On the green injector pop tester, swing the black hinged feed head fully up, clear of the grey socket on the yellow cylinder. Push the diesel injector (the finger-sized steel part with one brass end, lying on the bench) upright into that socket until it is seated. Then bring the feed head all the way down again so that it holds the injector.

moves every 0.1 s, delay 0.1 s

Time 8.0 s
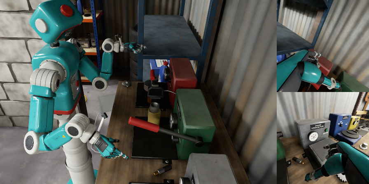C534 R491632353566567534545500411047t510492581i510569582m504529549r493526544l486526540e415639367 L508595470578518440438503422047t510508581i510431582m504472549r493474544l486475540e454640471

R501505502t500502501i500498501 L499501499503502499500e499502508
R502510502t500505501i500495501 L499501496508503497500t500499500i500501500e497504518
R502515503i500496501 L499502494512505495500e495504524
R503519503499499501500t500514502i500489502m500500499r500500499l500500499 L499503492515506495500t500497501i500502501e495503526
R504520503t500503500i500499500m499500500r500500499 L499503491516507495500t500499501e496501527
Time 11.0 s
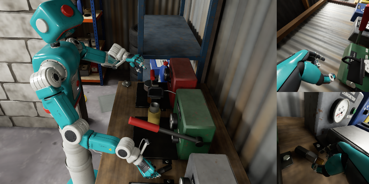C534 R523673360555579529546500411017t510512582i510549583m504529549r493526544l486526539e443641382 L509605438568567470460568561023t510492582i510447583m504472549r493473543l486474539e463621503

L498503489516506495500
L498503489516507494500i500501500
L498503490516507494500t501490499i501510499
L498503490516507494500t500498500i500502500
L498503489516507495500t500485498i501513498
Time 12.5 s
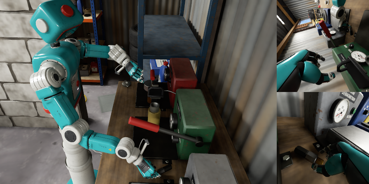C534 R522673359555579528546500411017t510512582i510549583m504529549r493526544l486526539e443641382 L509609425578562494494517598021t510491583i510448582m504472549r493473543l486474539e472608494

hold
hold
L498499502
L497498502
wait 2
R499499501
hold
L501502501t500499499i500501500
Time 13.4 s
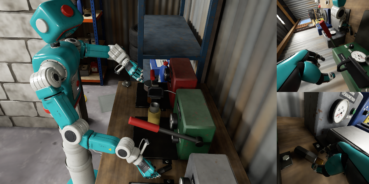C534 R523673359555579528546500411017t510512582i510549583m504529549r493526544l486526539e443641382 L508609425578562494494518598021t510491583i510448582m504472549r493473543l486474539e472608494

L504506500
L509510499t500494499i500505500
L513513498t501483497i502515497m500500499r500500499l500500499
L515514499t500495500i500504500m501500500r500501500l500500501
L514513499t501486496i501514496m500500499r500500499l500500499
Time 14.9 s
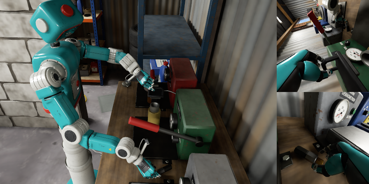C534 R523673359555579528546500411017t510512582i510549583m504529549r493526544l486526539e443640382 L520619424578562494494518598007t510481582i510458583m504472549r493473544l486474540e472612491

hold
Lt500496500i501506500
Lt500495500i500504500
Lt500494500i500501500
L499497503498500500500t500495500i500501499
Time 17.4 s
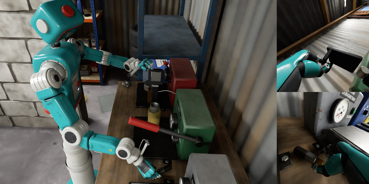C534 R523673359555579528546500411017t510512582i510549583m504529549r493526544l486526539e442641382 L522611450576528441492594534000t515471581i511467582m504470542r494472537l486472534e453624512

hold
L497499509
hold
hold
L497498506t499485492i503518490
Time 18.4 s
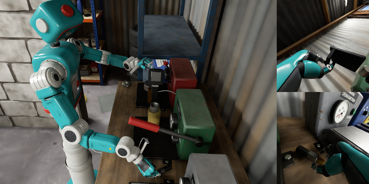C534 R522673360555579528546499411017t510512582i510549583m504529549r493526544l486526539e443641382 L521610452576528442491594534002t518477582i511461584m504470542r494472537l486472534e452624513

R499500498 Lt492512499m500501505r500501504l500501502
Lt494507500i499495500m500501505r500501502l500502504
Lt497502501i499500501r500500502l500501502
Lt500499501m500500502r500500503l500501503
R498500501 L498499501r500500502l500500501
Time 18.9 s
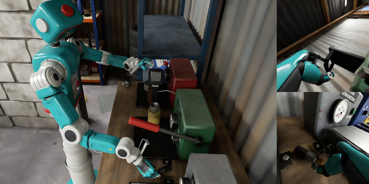C534 R522673359555579528546500411017t510512582i510549583m504529549r493526544l486526539e443640382 L521611451576529442491594534017t510488582i510451583m504472548r494473541l486474538e453624512

R498502500 Lr500500503l501500502
R497503499
R497504498
R497504498
R498504500
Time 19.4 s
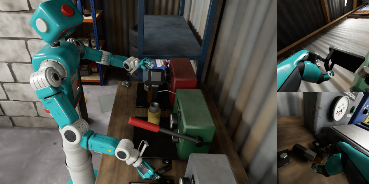C534 R522675359555579528546500411017t510512582i510549583m504529549r493526544l486526539e443640382 L521610452576529442491593534016t510487582i510451583m504472549r494473544l486474540e453624512

R498505501
R498505501
R498504500
R499504500
R499499500t499501500
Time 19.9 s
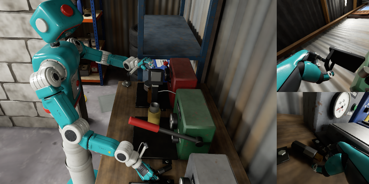C534 R522677359555579528546499411017t511512582i510549583m504529549r493526544l486526539e443640382 L521610452576529442491594534016t510487582i510451583m504472549r494473544l486474540e453624512

R499498501t498501500i499501500
hold
R498499500
hold
hold
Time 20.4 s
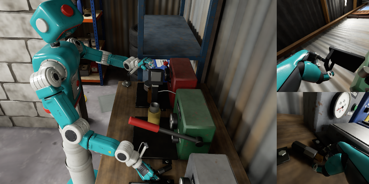C534 R522677359555579528546500411017t510513582i510549583m504529549r493526544l486526539e443640382 L521610452576529442491593534016t510487582i510451583m504472549r494473544l486474540e453624512

R498497500
R499495500
hold
hold
hold
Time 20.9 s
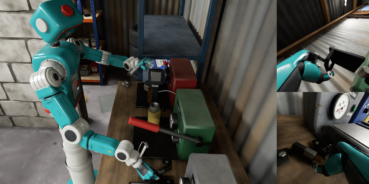C534 R522676359555579528546500411017t510513582i510550583m504529549r493526544l486526539e443640382 L521610452576529442491593534016t510487582i510451583m504472549r494473544l486474540e453624512

Rt500504500i500495500
hold
Rt500504500i500495500
Rt500504500i500495500
Rt500504500i500495500
Rt500504500i500495500
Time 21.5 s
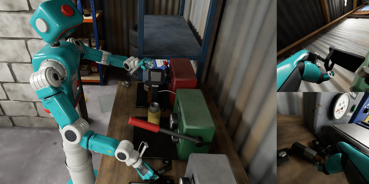C534 R522676359555579528546500411008t510518582i510542583m505529549r493526544l486526539e443640382 L521610452576529442491593534016t510487582i510451583m504472549r494473544l486474540e453624512

Rt500504500i500495500
Rt501500500
Rt501506499i501494498
Rt501511496i502489495m500500498r500500498l500500499
Rt501516494i502487494l500500498
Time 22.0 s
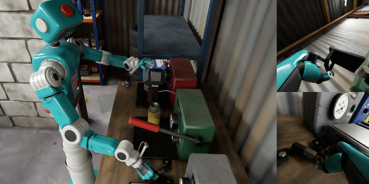C534 R522676359555579528546500411005t510519582i510539583m505529549r493526544l486526539e443640382 L521610451576529442491593534016t510487582i510451583m504472549r494473544l486474540e453624512

hold
R498495500501500499500i502486495m500500498r500500498
R498490500502500497500l501500498
R497483500503500494500t502514495i503485494m500500498r500500498
R494478500504500492500
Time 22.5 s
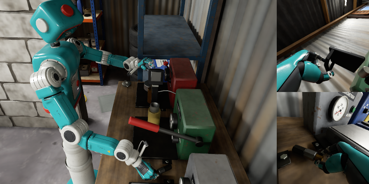C534 R522673359558576530546500411004t509521582i510540583m505529546r494526540l486526536e441641381 L521610451576529442491593534016t510487582i510451583m504472549r494473544l486474540e453624512

R488474499505500490500
R480473498506500489500m500500498r500500498l500500499
R474474498506500489500
R470476500506499489500
R472480511505498491500t504514496m500500498r500501499l500501499
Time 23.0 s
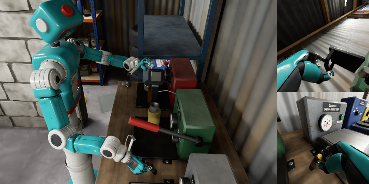C534 R513660358570561536546500411004t508521582i511539583m505529543r494526538l486526535e431644378 L521610451576529442491593534016t510487582i510451583m504472549r494473544l486474540e453624512

R478486527503496494500
R484492539501495497500
R488495545501494499500
R492492546501493499500t505514495m500501499r500501499
R495486545500493499500e498504513
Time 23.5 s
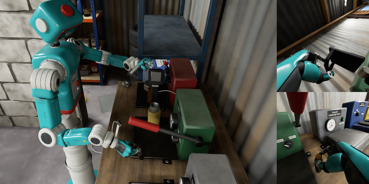C534 R503654378570554546554501416004t509521582i511539583m505529542r494527537l486527534e417649387 L521610452576529442491593534016t510487582i510451583m504472549r494473544l486474540e453624512

R499479542500494500500e505502506
R503472537500495500500e516501504
R507467532500495500500e524498499
R509464529500495500500e531496499
R510463528500496500500e536494503
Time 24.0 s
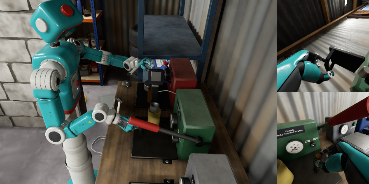C534 R506639398566555552562500422004t510521582i511539583m505530541r494528537l486527534e426649389 L521610452576529442491594534016t510487582i510451583m504472549r494473544l486474540e453624512

R510462528500496500500e539491500
R511464529500496499500e540487501
R512468529500496499500e540484502
R514475529501497500500e536483504
R516485528501498500500e529483503
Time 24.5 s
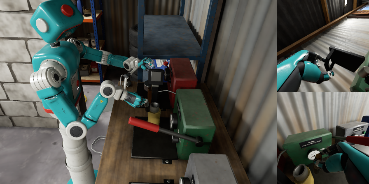C534 R512623412562554556567500426004t510521582i511539583m505530541r494528537l486527534e442644390 L521611452576529442491594534016t510487582i510451583m504472549r494473544l486474540e453624512

R516493527e523484503
R515499524t504515494r499501500e518487504
R514502519e514489504
R511502515e512490502
R506501509e508492500
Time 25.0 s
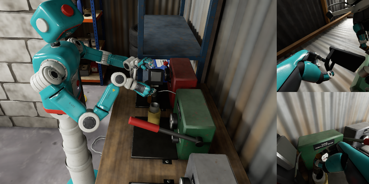C534 R521621425562554557568500426004t511521582i511539583m505530541r493529537l486527534e454636392 L521610452576529442491594534016t510487582i510451583m504472549r494473544l486474540e453624512

hold
hold
R498499499
hold
hold
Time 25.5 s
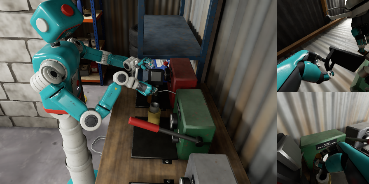C534 R523621427562554557568500426004t511521582i511539583m505530541r493529537l486527534e456634392 L521611452576529442491594534016t510487582i510451583m504472549r494473544l486474540e453624512

hold
R499500497
hold
hold
hold
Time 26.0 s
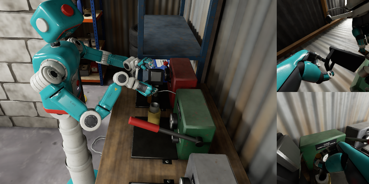C534 R523622426562554557568500426004t511521582i511539583m505530541r493529537l486527534e456635392 L521610452576529442491594534016t510487582i510451583m504472549r494473544l486474540e453624512

R498499499496497502500
R499499499493495504500
R500500498490494505500
R500500498489492505500
R499500499490493505500
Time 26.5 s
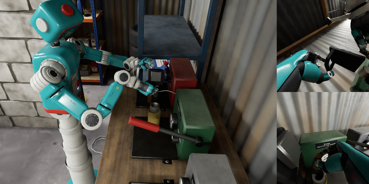C534 R523622426554564555573496432004t511521582i511539583m505530541r493529537l486527534e457632391 L521611452576529442491594534016t510487582i510451583m504472549r494473544l486474540e453624512

R498500499492495504500
R498499499496497502500
hold
R499498499500500500500t502514495
hold
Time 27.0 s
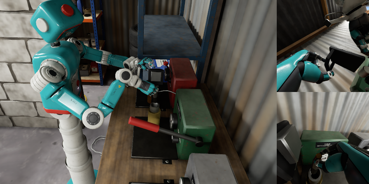C534 R523623426547572552578494438004t512521582i511539583m505530541r493529537l486527534e459630389 L521610452576529442491594534016t510487582i510451583m504472549r494473544l486474540e453624512

R498499499
R497501497
R497502496
R497502496
R498503497
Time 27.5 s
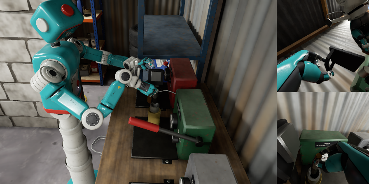C534 R522624425547572552578494437004t512521582i511539583m505530541r493529537l486527534e459630389 L521610452576529442491594534016t510487582i510451583m504472549r494473544l486474540e453624512

R498504498
R498505499
R499505500
R499504500
R499504500
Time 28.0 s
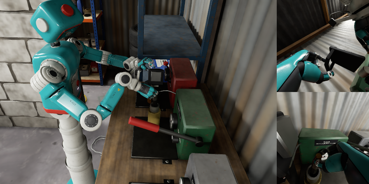C534 R522627425547572552578494437004t512521582i511539583m505530541r493529537l486527534e457632388 L521610452576529442491594534016t510487582i510451583m504472549r494473544l486474540e453624512

R499505500
R499505500
R499504500
R499504501
R499504501
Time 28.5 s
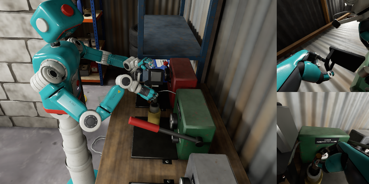C534 R523630425547572551578494437004t512521582i511539583m505530541r493529537l486527534e456633389 L521610452576529442491594534016t510487582i510451583m504472549r494473544l486474540e453624512

R499504501
R499505500
R499505500
R500504500
R499504500
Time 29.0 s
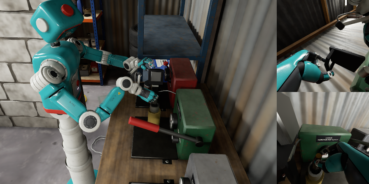C534 R523633426547572552578494437004t512521582i511539583m505530541r493529537l486527534e455634389 L521610452576529442491594534016t510487582i510451583m504472549r494473544l486474540e453624512

R499504500
R499504499
R498505499t501514495
R498506499
R499498499t498514495
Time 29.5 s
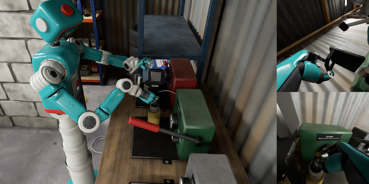C534 R523635426547571552578494438004t514521582i512539583m505530541r493529537l486527534e454635389 L521610452576529442491594534016t510487582i510451583m504472549r494473544l486474540e453624512

hold
hold
hold
hold
hold
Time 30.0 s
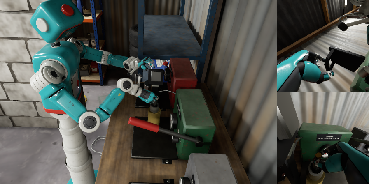C534 R523634426547572552578494437004t512521582i511539583m505530541r493529537l486527534e455635389 L521610452576529442491594534016t510487582i510451583m504472549r494473544l486474540e453624512

Rt500509497i501490496
Rt500502499i500498499
Rt500498500i500501500
Rt500497500i500503500
Rt500494500i500507500m500500501r500500501l500500501
Rt499494500m500499504r500499502l500500502
Rt499497500i499505500m500500504r500498503l500499502
Rt499499500i499501500m500500504r500499503l500499503
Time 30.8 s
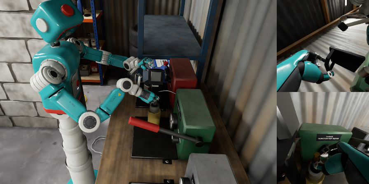C534 R523634426547572552578494437013t512515582i511546583m505530542r493528538l486527535e455635389 L521610452576529442491594534016t510487582i510451583m504472549r494473544l486474540e453624512

R498498498t499498500i499503500m500500504l500499503 Lt499494500i500507500
R494494495
R490488491t499496500i500504500m499499503r500500501 Lt500494500i501507500
R485484485r500500501l501500501 Lt500495500i501507500
R481484479r500500501 Lt501495500i501507500
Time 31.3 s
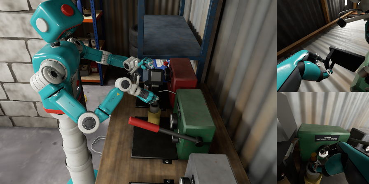C534 R521631423547572552578494437019t510511582i510551583m504529548r493527541l485526538e454634386 L521610452576529442491594534007t510481582i510458583m504472549r494473544l486474540e453624512

R476490474r500500501 Lt500494500i500507500
R471496470r500500501 Lt500494499
R469500467 Lt501489496i502513495r500500499l500500499
R470502468 Lt503477488i505524486m500500498r500500498l500500498
R475502474e473496474 Lt506468478i508531475
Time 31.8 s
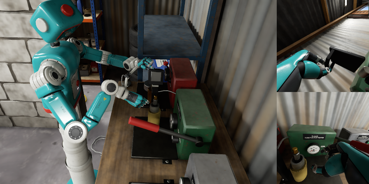C534 R507627408547571552578494437021t510510582i510552583m504528549r493527543l486526539e441636372 L521610452576529442491594534001t509478583i510463584m504471549r494473543l486474539e453624512

R482501482 Lt506467478i508531475m500500498r500500498l500500498
R490500492 Lt506467478i507530476m500500498r500500498
Lt503471480i505522483m500500498l500500498
R498498504 Lt505471481i505521485m500500498r500500498
Li505521484m500500498
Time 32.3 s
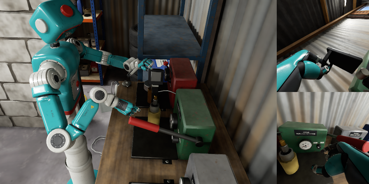C534 R501628401547571552578494437021t510510582i510552583m504528549r493527543l486526539e436634367 L521611450576529442491593535000t510474581i512471580m504471546r494473541l486474537e453624512

R499499502 Li505523482m500500498r500500498l500500498
Li506524480m500500498
L497496504501500500500
L497494500505500499500
L497492496509500499500t503471480i505523482m500499499r499499499l500499500
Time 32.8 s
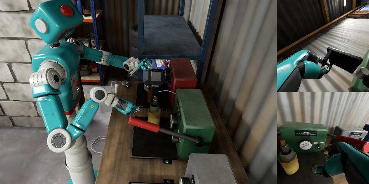C534 R501628401547571552578494437021t510510582i510552583m504528549r493527543l486526539e436634367 L521611450576531443491592537000t511475581i512471580m504471543r494473538l486474534e453624512

L496489490513500499500t504470479i505521484
L496488484516500499500
L496490482517500499500r500499499l500499499
R499499501 L496492482517500499500i505520485
L496493482517500499500t507470479
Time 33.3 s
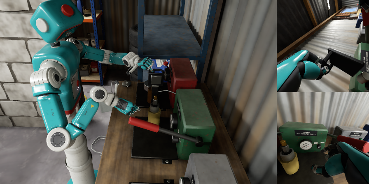C534 R501628401547572552578494437021t510510582i510552583m504528549r493527543l486526539e435634366 L521608443576544452491580559000t508474581i512472580m504470542r493472537l486473534e457622509

L496495482517500499500
R498500500 L496498482517501499500i504518486
L496501481517501499500
L496503481517500499500t509469478
L496505482517500499500
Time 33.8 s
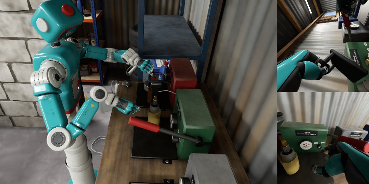C534 R501628402547572551578494437021t510510582i510552583m504528549r493527543l486526539e435634367 L521609434577555468493558581000t507474581i512473580m504470542r493472537l486472533e465617503

L496508483517500499500i504518487
L496510483517500500500
L496512485517500500500
L496512487516501499500t511471479
L497512490514501499500i504519486
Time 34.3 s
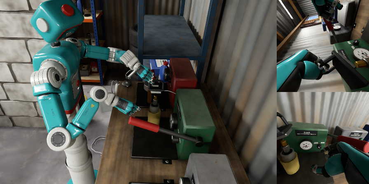C534 R501628402547572552578494437021t510510582i510552583m504528549r493527543l486526539e435634367 L520615427578561486493530595000t507471580i512473580m504470542r493472537l486472533e470612496

L497510493511500500500
L497509495
L497507497502500500500
L497506498t512472478
L497505498i505519485
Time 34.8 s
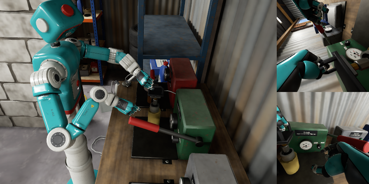C534 R501628401547572552578494437021t510510582i510552583m504528549r493527543l486526539e435634367 L520620424579562494494517598000t507471580i512472580m504470542r493472537l486472533e472611491

L497504499
L497504500i505519486
Lt512472477i504518487
hold
Lt513472477
Li505519486
L498497500
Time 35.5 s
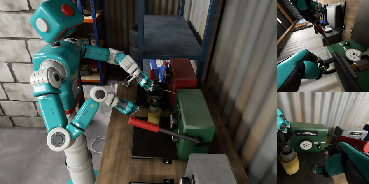C534 R501628402547572552578494437021t510510582i510552583m504528549r493527543l486526539e435634367 L520621423578562494494517598000t507470579i512472580m504469541r493472537l486472533e472612491

hold
hold
L497499500
L497497500
Lt513472478
hold
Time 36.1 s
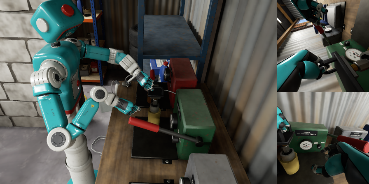C534 R501628402547572552578494437021t510510582i510552583m504528549r493527543l486526539e435634367 L520620423578562494494517598000t508470580i512472580m504470541r493472537l486472533e472612491

Lt512473477
L498500499t511476482i505516489
Lt504490494i502506497
L498500500t499502499i502498501
Lt499504499i502495501
Lt499505499i501493501
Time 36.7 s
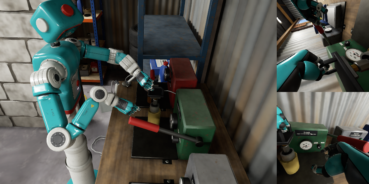C534 R501628401547572552578494437021t510510582i510552583m504528549r493527543l486526539e435634367 L520620423578562494494517598000t506474579i513471581m504470541r493472537l486472533e472612491

Lt500514501i500482502m500501502r500501502l500501502
Lt502516502i498483502m500501505
Lt503512502m500501505r500501505l500501504
Lt502504501i498494500m500500502l500501502
Lt501499501m500500502l501502502
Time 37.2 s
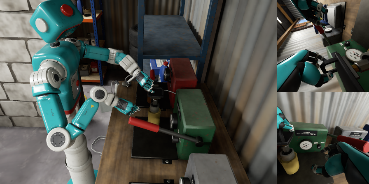C534 R501628401547572552578494437021t510510582i510552583m504528549r493527543l486526539e436634367 L520620423578562494494517598018t508490581i512452583m504472546r493473541l485474537e472612491

Lt501499501i499497500m500500503r500500502l501501502
Li499498500m500500503
L498500502t501501500i499498500m500500504
L497494504t501501500m500499504r500500501
L494486505t501503500i500497500m500499505l500500501
L487480507m500499501
